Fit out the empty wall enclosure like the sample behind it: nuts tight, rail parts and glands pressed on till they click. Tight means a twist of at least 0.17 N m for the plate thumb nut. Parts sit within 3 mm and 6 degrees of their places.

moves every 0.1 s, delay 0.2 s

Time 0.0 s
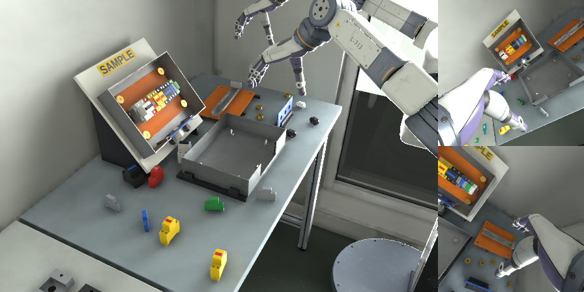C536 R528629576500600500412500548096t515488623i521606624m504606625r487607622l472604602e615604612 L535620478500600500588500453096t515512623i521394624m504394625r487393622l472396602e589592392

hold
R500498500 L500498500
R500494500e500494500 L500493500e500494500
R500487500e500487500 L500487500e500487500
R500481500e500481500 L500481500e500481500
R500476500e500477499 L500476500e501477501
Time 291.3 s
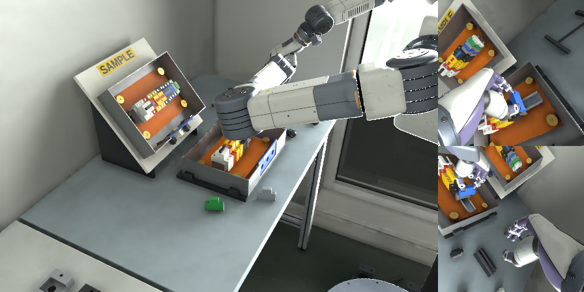C536 R553664575501600500400501506027t515526624i524567625m507567625r490540566l478539559e653588589 L519678534500600500588500453012t515473624i515437625m507455563r490458556l478458551e511619444

L500510498500499500500
L498519497500498500500
L498521496500498500500e503507499
L498517497e501503499
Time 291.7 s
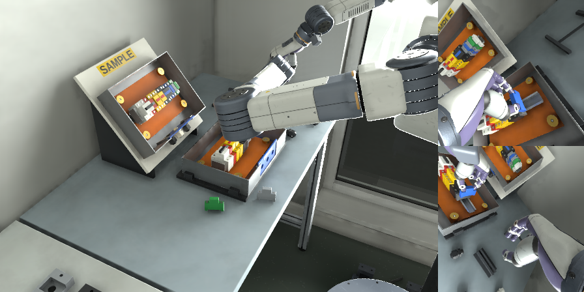C536 R553664575501600500400501506027t515526624i524567625m507567625r490540566l478539559e653588589 L519681533500600500589500453012t515473624i515437625m507455563r490458556l478458551e511621444

L499514498e501504498
L500511499
L500511499
L500514499
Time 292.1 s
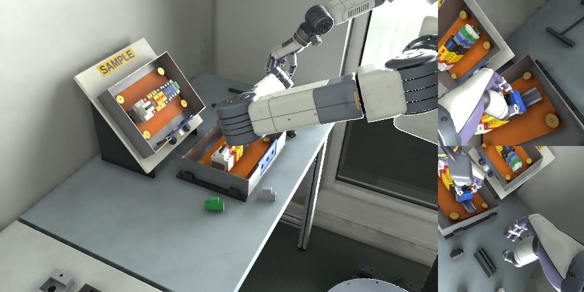C536 R553664575501600500400501506027t515526624i524567625m507567625r490540566l478539559e653588589 L518687532500600500589500455012t515473624i515437625m507455563r490458556l478458551e512622444

L499514498
hold
L499510498
hold
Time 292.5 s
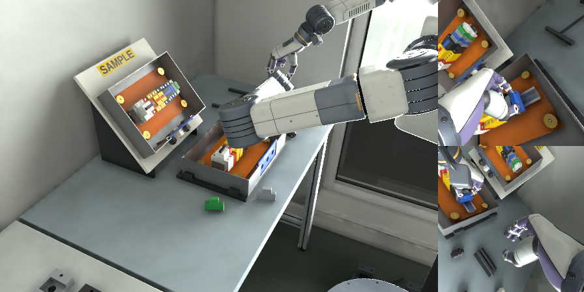C536 R553664575500600500400500506027t515526624i524567625m507567625r490540566l478539559e653588589 L518689532499600501589501454012t514473624i515437625m507455563r490458556l478458551e512623444

Ri500501500
Rt500496501i500506501m499497498
Rt500485502i498518502m499484486
Rt500473501i495526501m499479469
Rt501469498i495529497m500483459
Rt500477497i494520496m501493467
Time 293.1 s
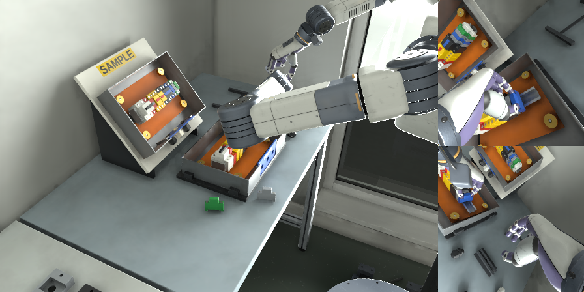C536 R553664575500600500400500506033t515520625i523576627m506560620r490540566l478539559e653588589 L518689532500600501589501455012t514473624i515437625m507455563r490458556l478458551e512623444

Rm501498485
Rt500496499m500499494
Rm500500497
Rt500505501i499494502 Lt501490498i501510497
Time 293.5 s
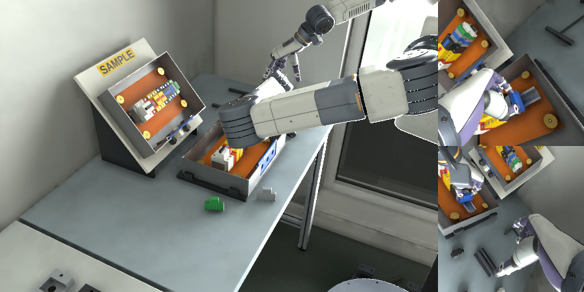C536 R553664575500600500400500506071t515489623i516606624m506543577r490540566l478539559e653588589 L518689532500600501589501455012t514473624i515437625m507455563r490458556l478458551e512623444

Rt500511501i499488502 L499505498t500497499i500503499
R498502497t500513501i500488501 L499497498t500501500i500499500
R495507478501501500500t500512500i500489500 L497479495499504500500t500504500i500497500
R492512456503501500500t500512500i500490500 L494460489500508500500t500505500i500496500e486476481
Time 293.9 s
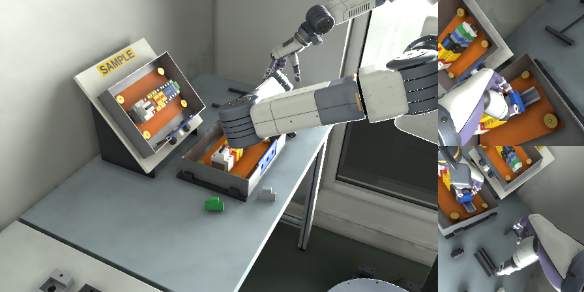C536 R553664575500600500400500506062t515494624i515599626m506543574r490540566l478539559e653588589 L518689532500600501589501455012t514473624i515437625m507455563r490458556l478458551e512623444

R490514443504501500500t500504500i500497500 L488457475501511500500t500505500i500492500m500501505r500500503l500501501e483471465
R489514442504501500500t501514500i501486500m500500498r500500498l501500498 L482467462500513500500t501503500m500502507r500501504l501502505e485474450
R488515443504502500500t500504500i500496500m500501500r500500501l501500500 L477479455500513500500m499501507r500502507l500501504e490478441
R489515444504502500500t500499500i500500499m500500501r500500501 L475486454500512500500m499500506l500501503e495478438
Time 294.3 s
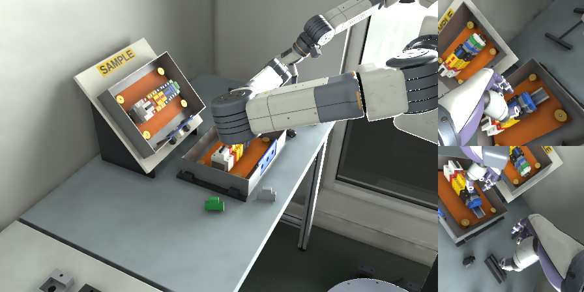C536 R550668560501600503400500507042t515508624i515586626m506543574r490540566l478539559e646591587 L516677527500600501584501446020t514478624i515431625m507456564r490458557l478459551e508616436

R490515445504501500500t500497500i500503500m500500501 L475488454500512500500r500501505l500500502
R490515444504501500500t500499500 L476488453500513500500r500500502
R490515443503502499500i500499500e456520472 L476488452500513499500m500499501r500500502l501500502
R490515443503502499500e456517468 L475489452500513499500
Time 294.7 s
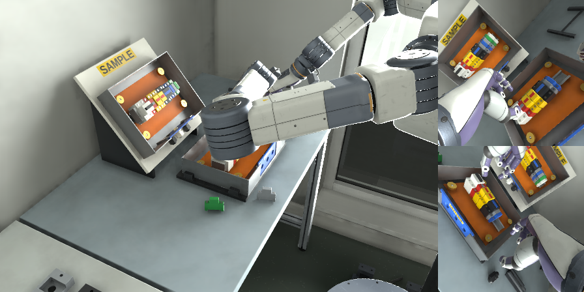C536 R544675534501600510400500510037t515511625i515583626m506544574r490540566l479539559e625602579 L504669506499600500571501430023t515480624i515427625m506457573r490460565l478460556e506604404

R489515444504501500500 L475489452500512500500m500500501l500500502
R489515445504501500500 L475489452500512500500m500500501
R490515445504501500500 L476489453500513500500
R490515444504501500500e472532452 L477489457500512500500
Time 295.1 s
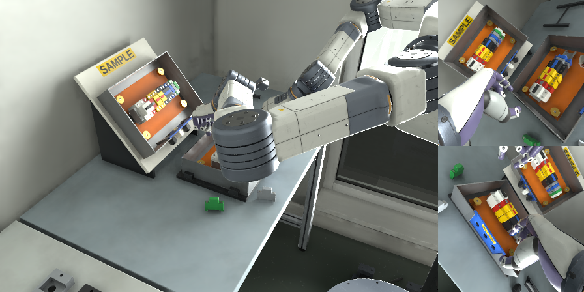C536 R540681513502599514401500512036t515512625i515582625m506544574r490540566l479539559e611608568 L495664488500600500559501419023t515480624i515427625m506457574r490460566l479460558e511598386

R490515444504501500500e482545448 L485493472500507500500l501501501
R490515445504502500500e491550445
R491514450503502500500e496547444
R493513457503501499500e501539449
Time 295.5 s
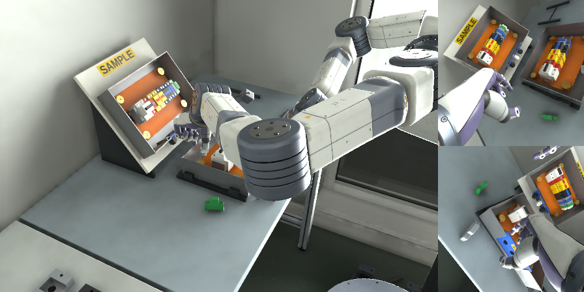C536 R536687490503598520401500514036t515512625i515582625m506544574r490540566l479539559e599622549 L486660471500600501546501411023t515480624i515427625m506457574r490460566l479461559e519593372

R497513474e503525467
R501512489i504494501
Ri505489502 L498501499
Ri505488502
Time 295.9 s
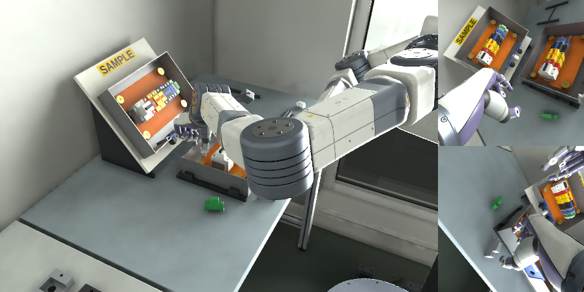C536 R532689473502597525402497517040t515512625i512590624m506544574r490540566l479539559e598637529 L487660471500600501545501411023t515480624i515427625m506457574r490460566l479461560e519593372

R502511499499499496500i506486502
Ri506485501
Ri506484501
Ri507482501 L498501500
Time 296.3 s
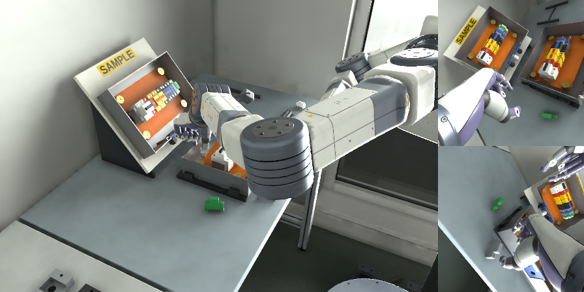C536 R532689473500597525402496517040t515511625i512589625m506544574r490540566l479539559e598637528 L487660471500600500546500411023t515480624i515427625m506457574r490460566l479461560e519593372

Ri507481500
Ri507480500
Ri508479500
Ri508478500
